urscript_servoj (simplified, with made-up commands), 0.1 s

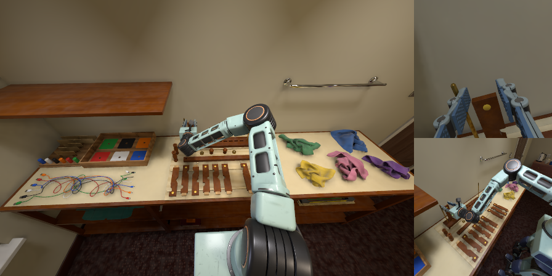R joints 16 77 56 105 12 -77 125, 719 210 249, 97 0 -22, 0 -100 0, 47. Torso joints 455. Base. Camera 1 131 814, 71 -3 -70, -4 -100 0
servoj([0.2772, 1.3366, 0.9758, 1.8359, 0.2171, -1.3465, 2.1761])
rq_move(169)
set_torso([0.455])
set_base([0.000, 0.000, 0.0000])

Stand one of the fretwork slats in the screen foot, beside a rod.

rq_move(153)
set_base([0.000, 0.000, -0.0001])
